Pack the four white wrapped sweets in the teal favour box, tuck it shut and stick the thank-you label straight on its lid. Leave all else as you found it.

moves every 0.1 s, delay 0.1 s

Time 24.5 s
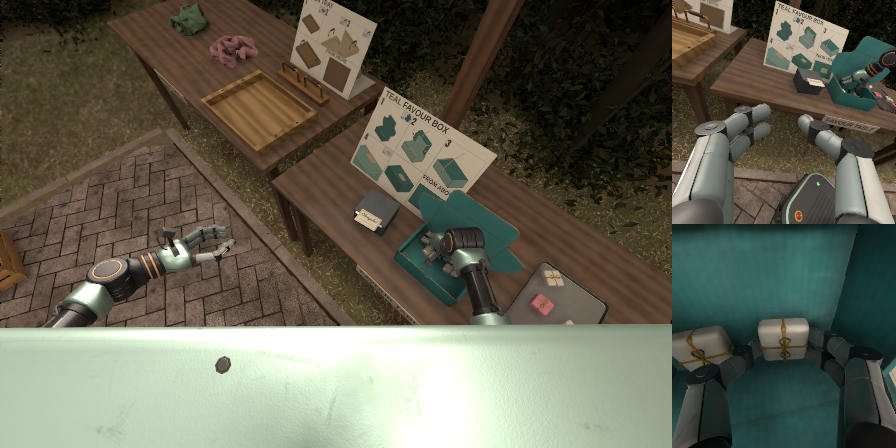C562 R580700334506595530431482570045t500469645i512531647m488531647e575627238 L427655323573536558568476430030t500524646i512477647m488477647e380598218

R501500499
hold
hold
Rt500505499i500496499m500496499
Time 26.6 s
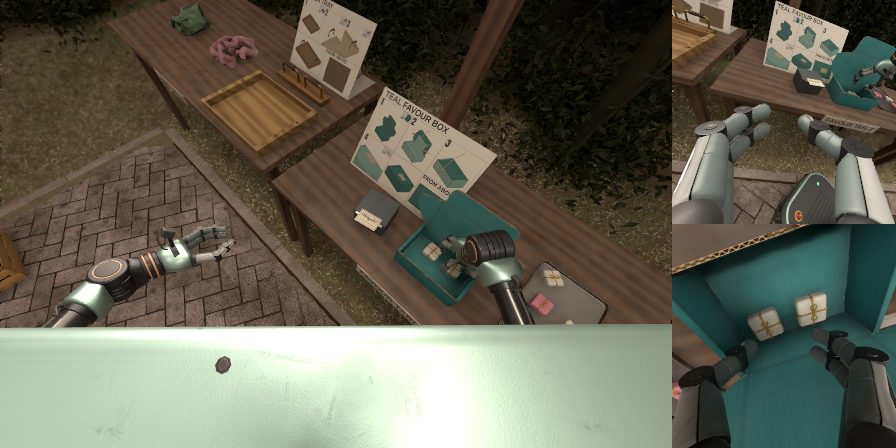C562 R590680315517596524457485589059t500461645i512537647m488537647e594618221 L427655323573536558567476430030t500524646i512477647m488477647e380598218

R535501448496530499500
R535507449496530498500
R539511453496531498500
R545514458496532499500
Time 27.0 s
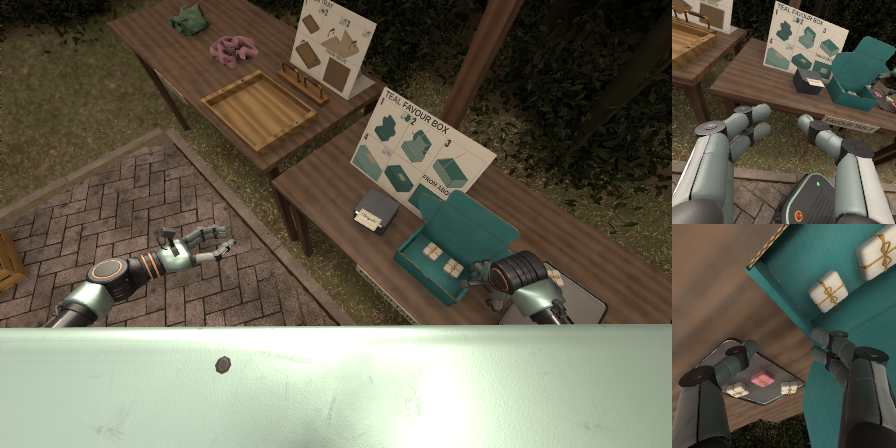C562 R603680296525596512491490599059t500462645i512537647m488537647e608607214 L427655323573536558568476430030t500524646i512477647m488477647e380598218

R551514469496532499500
R557513477496533499500
R561511484496533499500
R563508489497532500500
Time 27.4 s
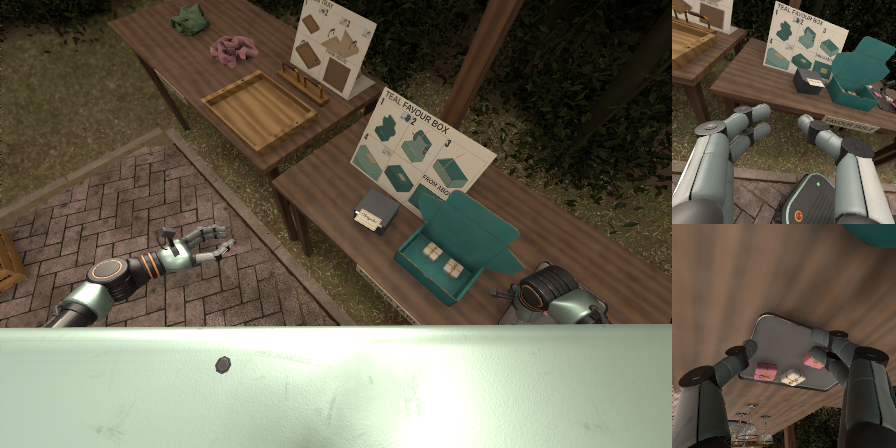C562 R627686281528596492542496591059t500462645i512537647m488537647e625590219 L427655323573536558568476430030t500524646i512477647m488477647e380598218

R562505492498530500500
R564503492498531500500
R560501492499529500500
R554499492499525501500
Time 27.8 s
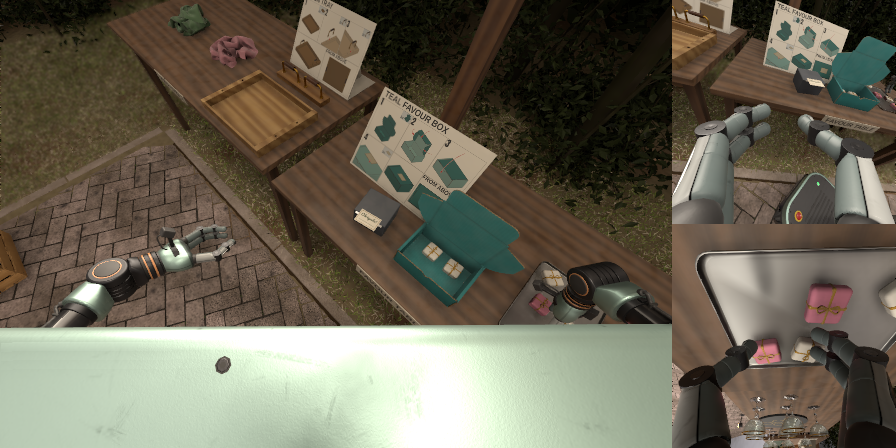C562 R653689277520595477577499563059t500462645i512537647m488537647e628587228 L427655323573536558568476430030t500524646i512477647m488477647e380598218

R539499493499518500500
R519499495
R504499498500502499500
hold
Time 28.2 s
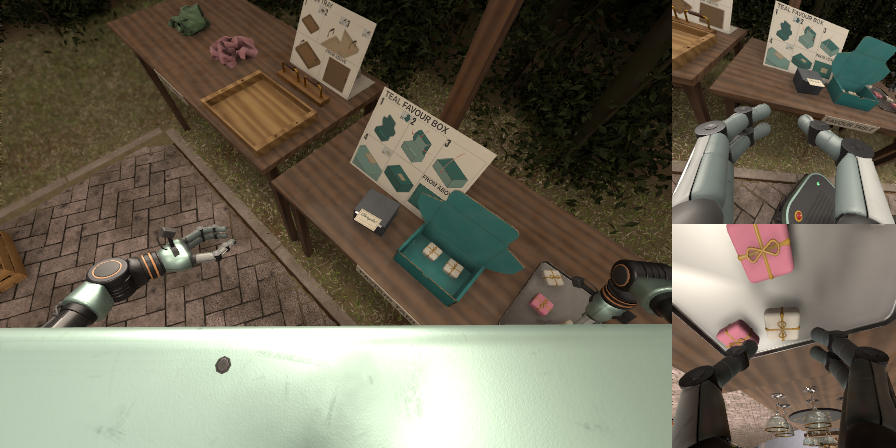C562 R666689275514595473589500546059t500462645i512537647m488537647e628589232 L427655323573536558568476430030t500524646i512477647m488477647e379598218

R499499499
hold
hold
R499500499
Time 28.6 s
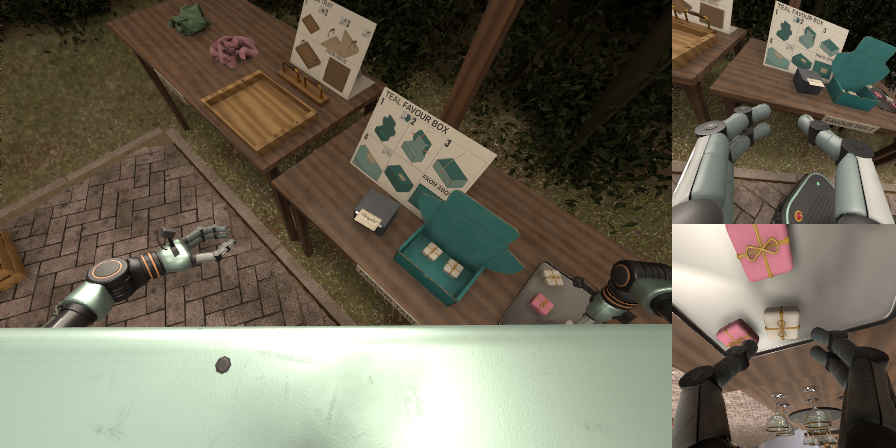C562 R666689275515595473589499546059t500462645i512537647m488537647e628589232 L427655323573536558568476430030t500524646i512477647m488477647e380598218

hold
hold
R499499499
hold
R500500499
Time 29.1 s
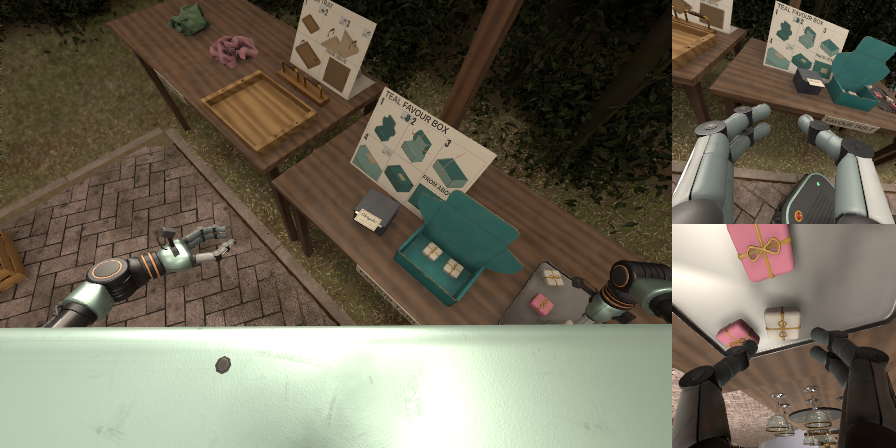C562 R665689275515595473589499546059t500462645i512537647m488537647e628589232 L427655323573536558568476430030t500524646i512477647m488477647e380598218

R501508497
R501517496
R500520495500501501500
R501518495
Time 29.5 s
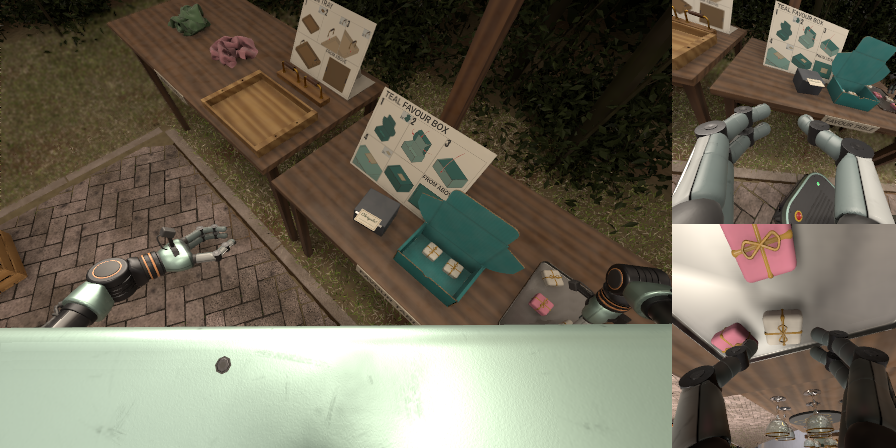C562 R666693274514595473589500546059t500462645i512537647m488537647e626592232 L427655323573536558568476430030t500524646i512477647m488477647e380598218

R502516495
R502514495
R501508496
hold
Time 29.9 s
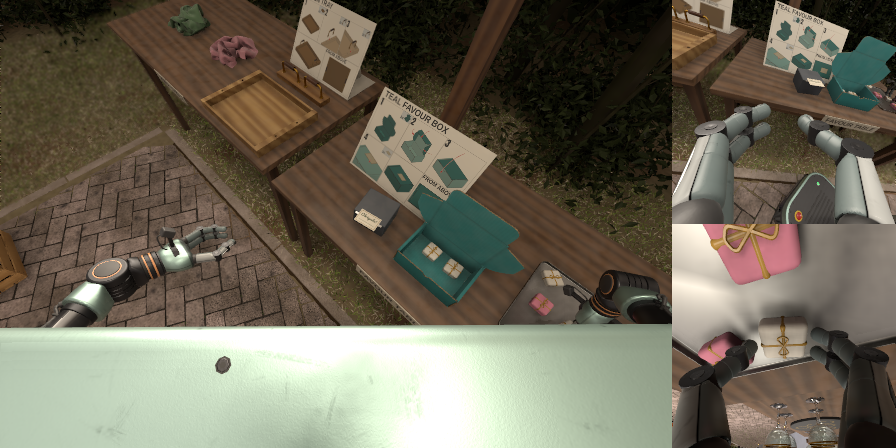C562 R667700272514595473589500545059t500462645i512537647m488537647e621599235 L427655323573536558568476430030t500524646i512477647m488477647e380598218

hold
hold
Rt500504500i500496500m500496500
Rt500505500i500495500m500495500
Rt500505500m500495500
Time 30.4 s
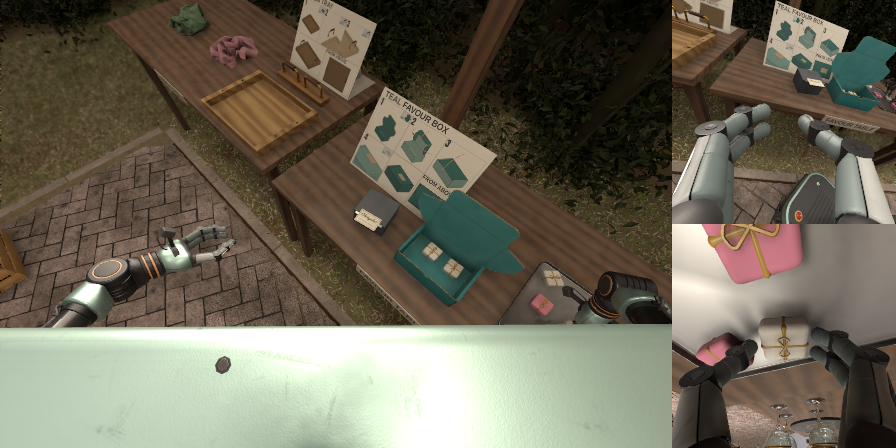C562 R667700272514595473589500545056t500463645i512537647m488536647e621599235 L427655323573536558568476430030t500524646i512477647m488477647e380598218

Rt500505500i500495500m500495500
Rt500505500i500495500m500495500
Rt500500501i500495500m500499500
Rt500499500i500495500
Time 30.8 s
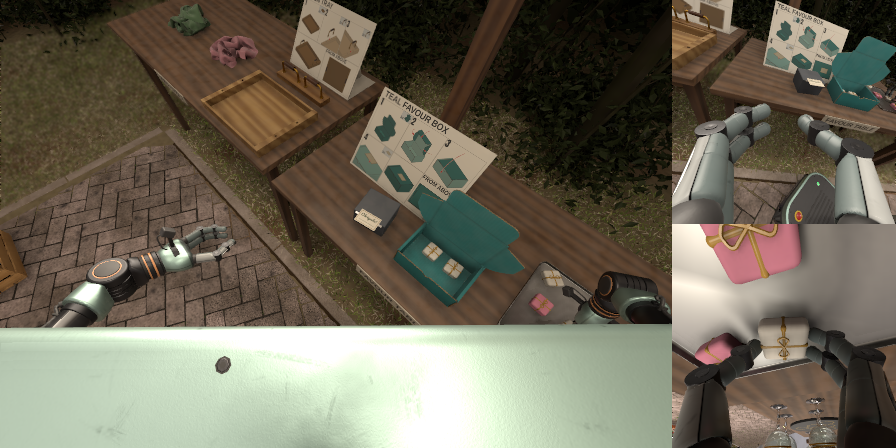C562 R667700272514595473589500545048t500468645i512533647m488532647e621599235 L427655323573536558568476430030t500524646i512477647m488477647e380598218

Rt500503499i500499500m500497499
Rt500508498i500497500m500495499
Rt500512497i500495499m500492498
R499498500i500494499
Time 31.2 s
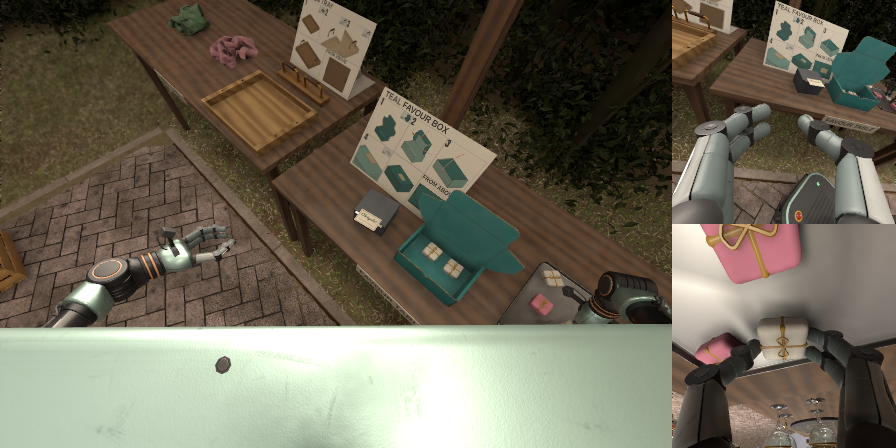C562 R667700272514595473589500545046t500468645i512532647m488531647e622599235 L427655323573536558568476430030t500524646i512477647m488477647e380598218

R497485502499497500500i500493499m500491498
R491471504499493500500t500510498
R472468509497483501500
R452474512495474503500
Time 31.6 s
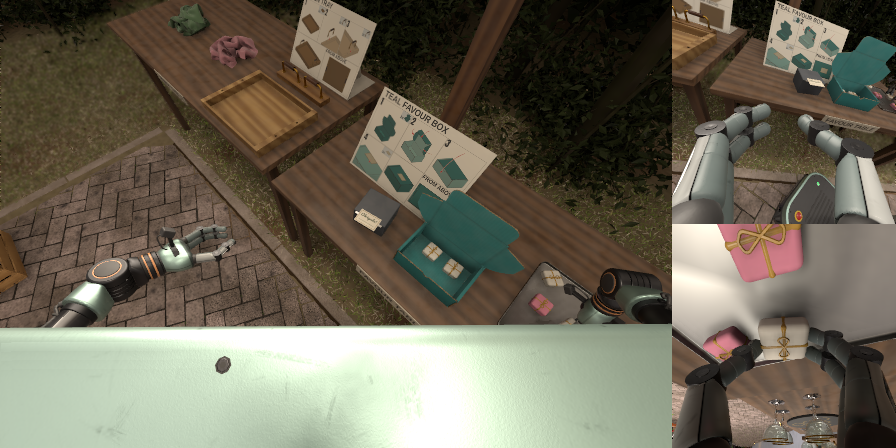C562 R665695273515595473587500549046t500469645i512532647m488531646e624594231 L427655323573536558568476430030t500524646i512477647m488477647e379598218

R441481512495469503500
R438486510495468502500
R437489508496468502500
R435489508496468502500
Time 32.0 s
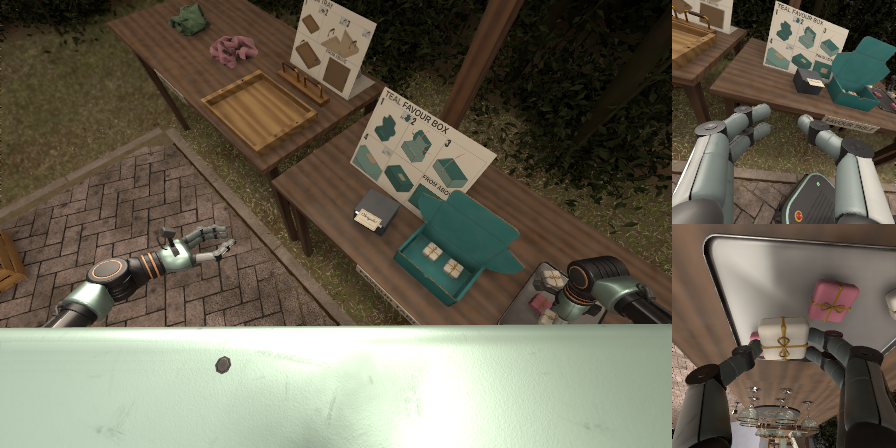C562 R640686278525593475555508583045t500469645i512532647m488531646e625591224 L427655323573536558568476430030t500524646i512477647m488477647e380598218

R438488510496469502500
R439487514496469502500
R441486520496468502500
R444486526497468502500
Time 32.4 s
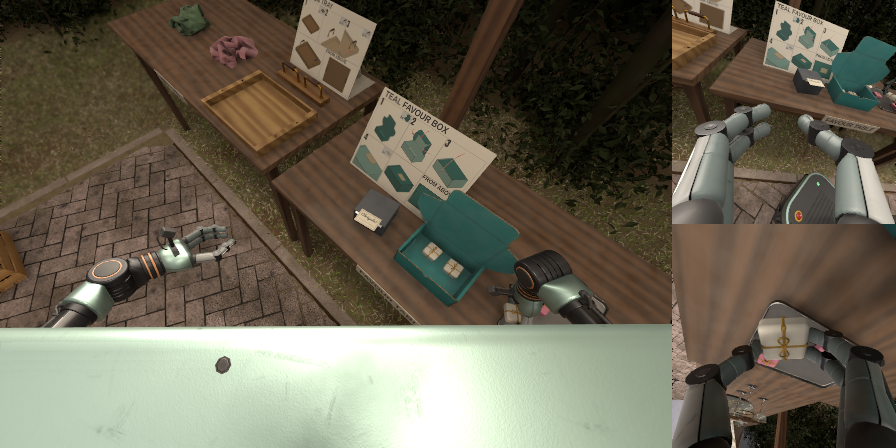C562 R615681283533593483513514598045t500469645i512532647m488531646e608608218 L427655323573536558568476430030t500524646i512477647m488477647e380598218

R446489531497467501500
R447493534496467500500
R447497535495467500500
R448500535495467499500
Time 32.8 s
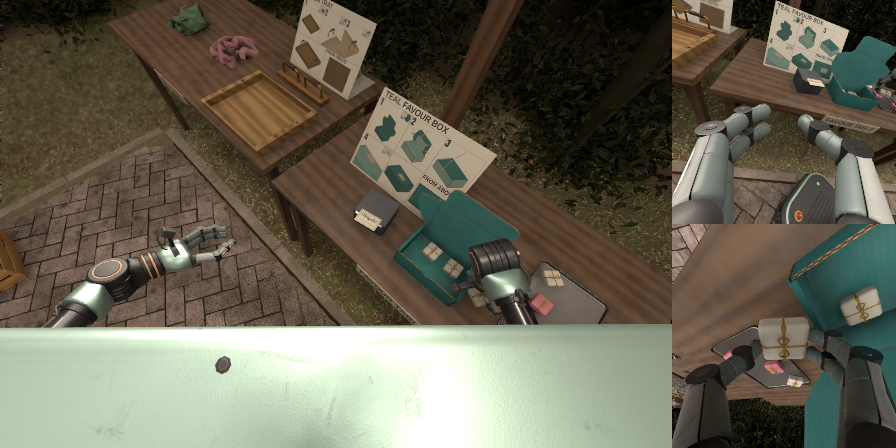C562 R595677295536593493473518595045t500469645i512532647m488531646e584622220 L427655323573536558568476430030t500524646i512477647m488477647e380598218

R452502532496469499500
R459502527497474499500
R476501516498483499500
R492500505
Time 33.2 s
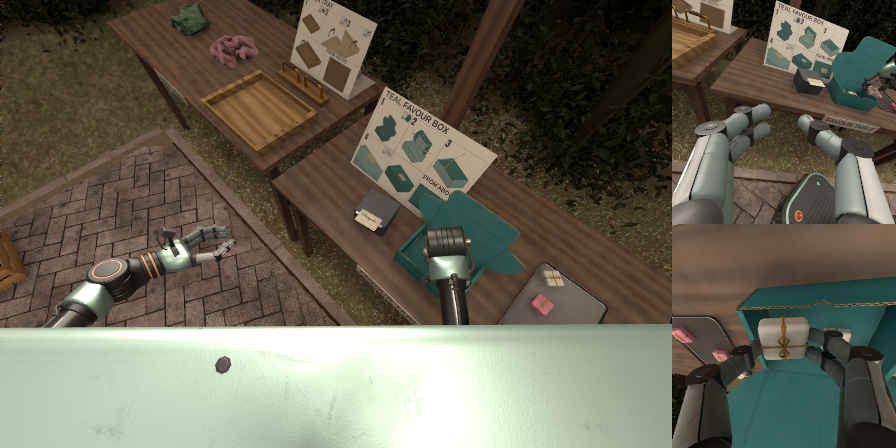C562 R574678309538592504434524571045t500469645i512532647m488531646e549627228 L427655323573536558568476430030t500524646i512477647m488477647e380598218

hold
hold
hold
hold
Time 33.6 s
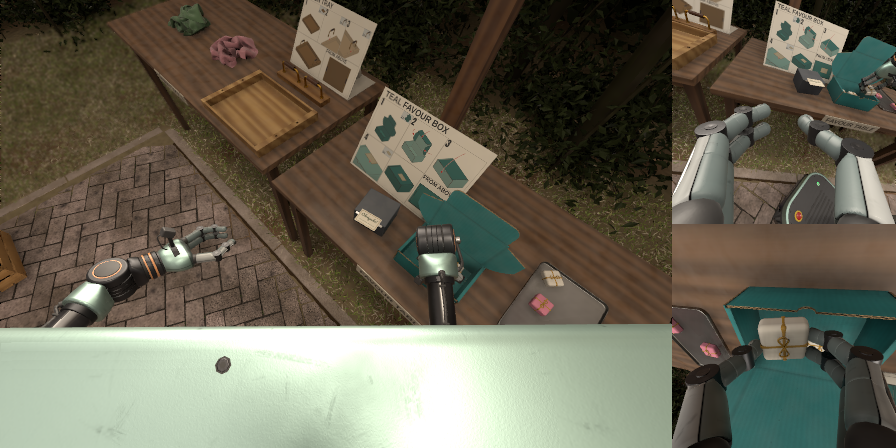C562 R573678310538592505432524569045t500469645i512532647m488531646e548627228 L427655323573536558568476430030t500524646i512477647m488477647e380598218

R501500499
R502500499
hold
hold
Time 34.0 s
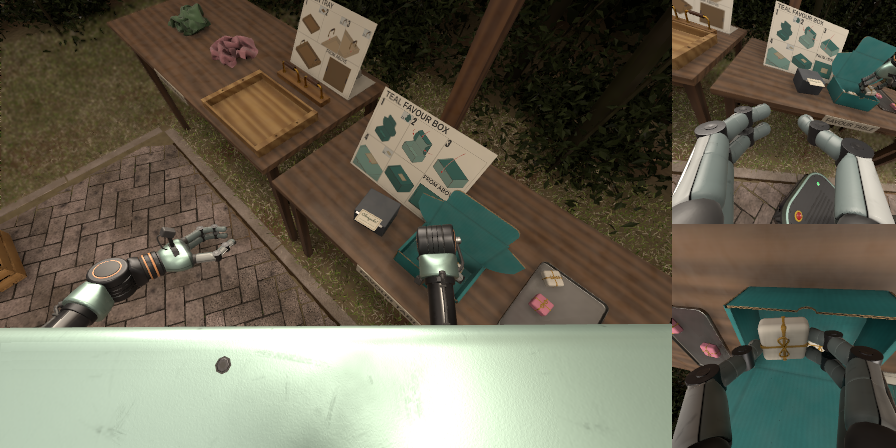C562 R573678310538592505432524569045t500469645i512532647m488531646e549627228 L427655323573536558568476430030t500524646i512477647m488477647e380598218

hold
R508513499
R514527500501499501500
R517534500
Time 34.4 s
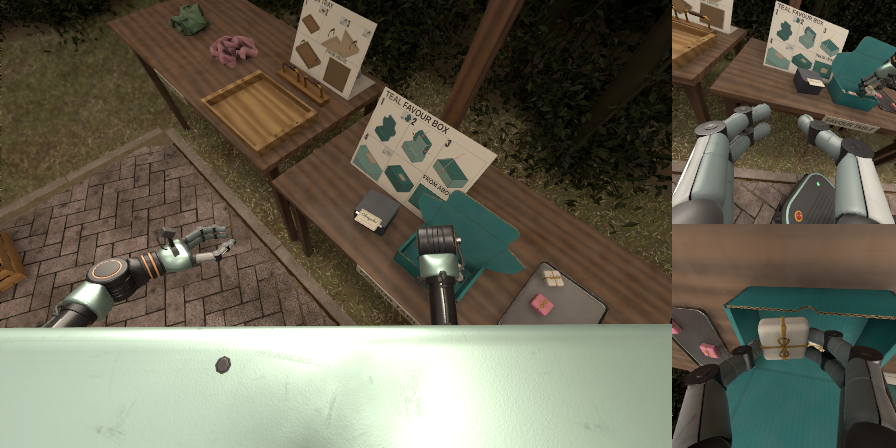C562 R575681310538592505432524569045t500469645i512532647m488531646e554628227 L427655323573536558568476430030t500524646i512477647m488477647e381598218

R516534500
R514529501500500500500
R510523501
R507517501
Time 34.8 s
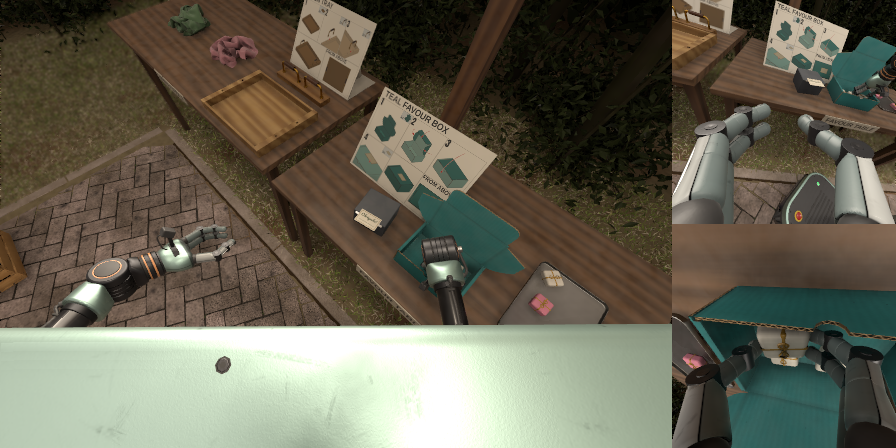C562 R581695310538592505432524569046t500469645i512532647m488531646e560628229 L427655323573536558568476430030t500524646i512477647m488477647e380598218

R506513500
R505507499
R502502499
hold
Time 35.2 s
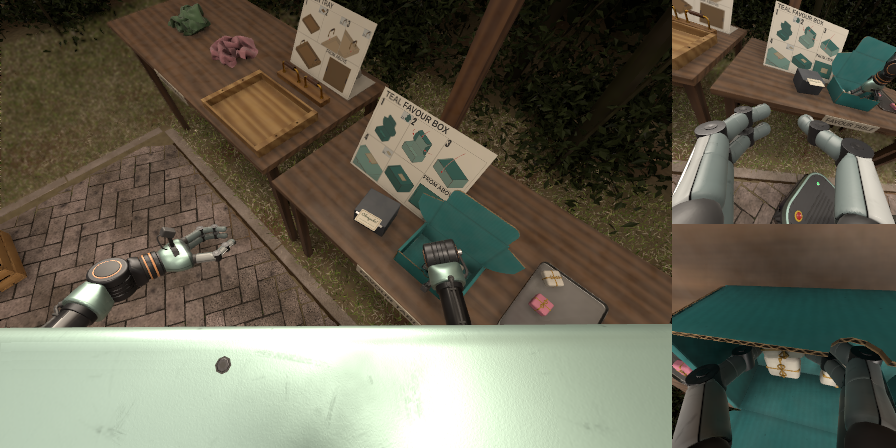C562 R583699311538592506432523569045t500469645i512531646m488531646e562628230 L427655323573536558568476430030t500524646i512477647m488477647e380598218

hold
R501500500500500500500
hold
R501500499
hold
R501500499
hold
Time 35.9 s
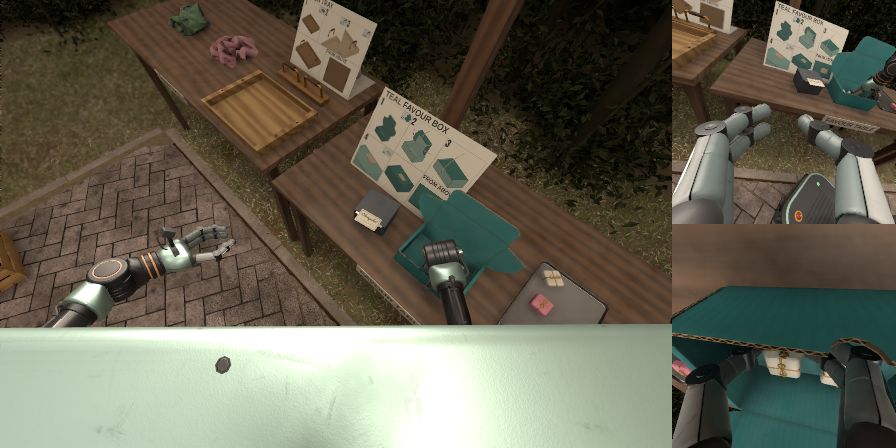C562 R583699311537593506432523569046t500469645i512531646m488531646e562628230 L427655323573536558568476430030t500524646i512477647m488477647e380598218

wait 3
Rt500505499i500496499m500496499
Rt500499500i500499500m500499500
Rt500499500i500502500m500501500
Rt500498500i500503500m500503500
Rt500497500i500505500m500504500
Rt500495500i500506500m500505500
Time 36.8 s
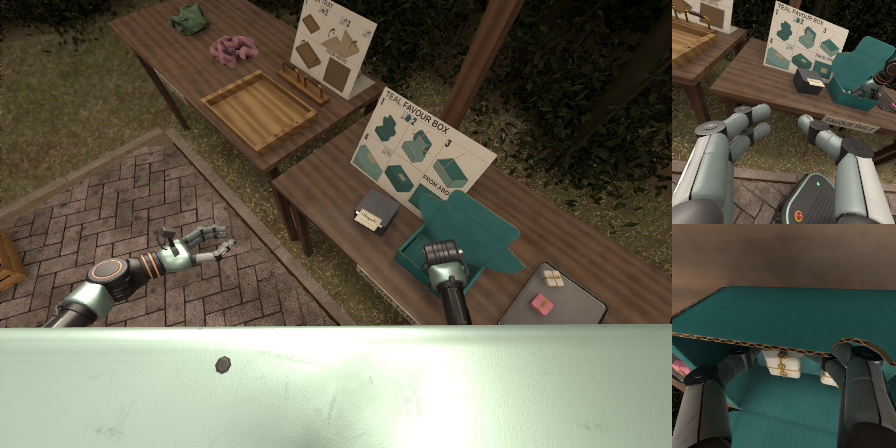C562 R583699311538593506432523569050t500466645i512532646m488533646e562628230 L427655323573536558568476430030t500524646i512477647m488477647e380598218

Rt500496500i500507500
Ri500507501
Ri500507501
Ri500507501
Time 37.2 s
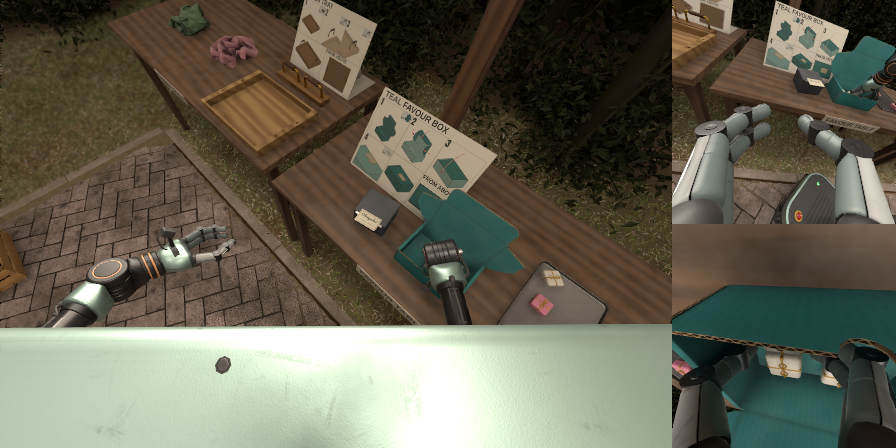C562 R583699311538593506432523569057t500462645i512535646m488537646e562628230 L427655323573536558568476430030t500524646i512477647m488477647e380598218

R499492500i500507501
R496478500500501500500i500507501
R503463502501504501500i500501500
R518455504501508502500i500497500
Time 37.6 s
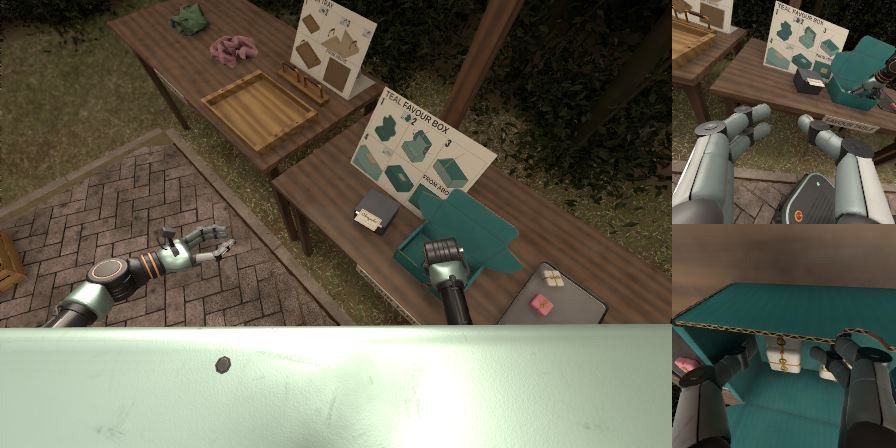C562 R582695311537593506432523569061t500462645i512542647m488537646e561628229 L427655323573536558568476430030t500524646i512477647m488477647e380598218

R534458497502511502500i500496500
R544471482503512502500
R547484466503512502500i500498500
R545493456503511501500
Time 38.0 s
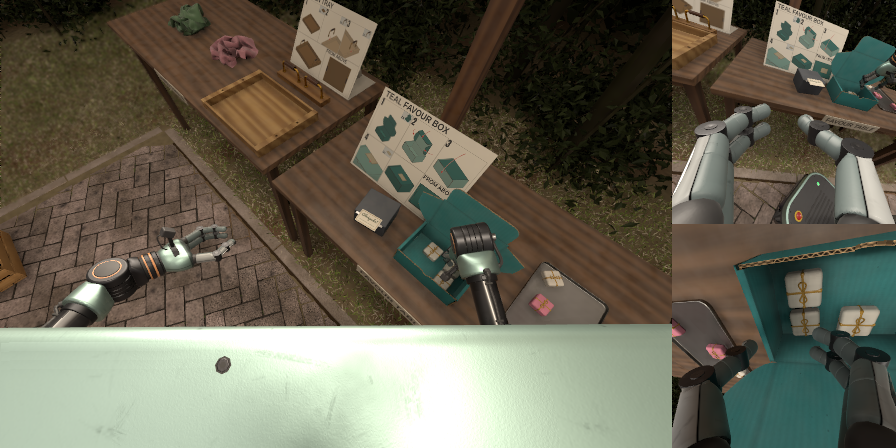C562 R596678307535593503443519580059t500462645i512539647m488537646e588622224 L427655323573536558567476430030t500524646i512477647m488477647e380598218

R542500453503510501500
R543505454503510501500
R547508462503511501500
R553510472503513501500
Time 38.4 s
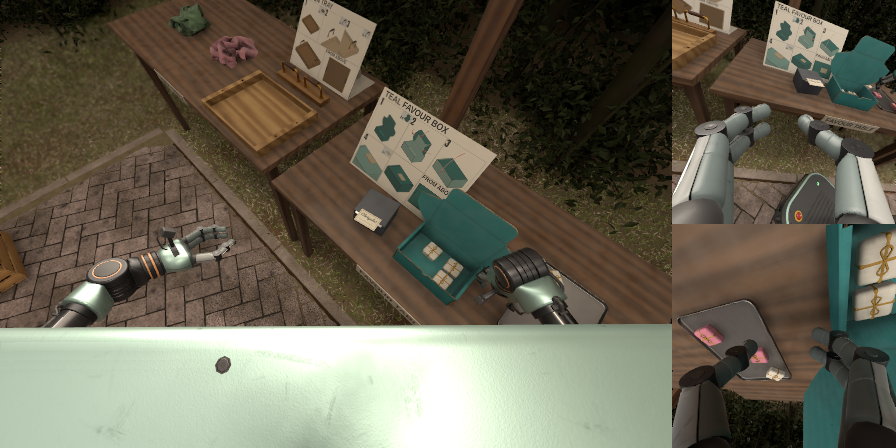C562 R614679289535594502455514588059t500462645i512538647m488537646e618597215 L427655323573536558567476430030t500524646i512477647m488477647e380598219

R556511490503513501500
R558510508503514501500
R555508523504514502500
R552506533504513502500
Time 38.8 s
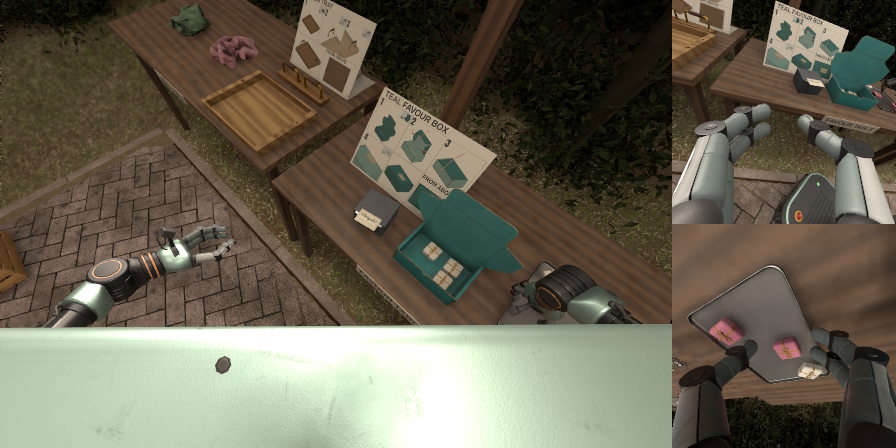C562 R636684287533594500473510596059t500462645i512538647m488537646e628585223 L427655323573536558568476430030t500524646i512477647m488477647e380598218

R550506538505512501500
R547507540505512500500
R543507539505512500500
R537507536504511500500
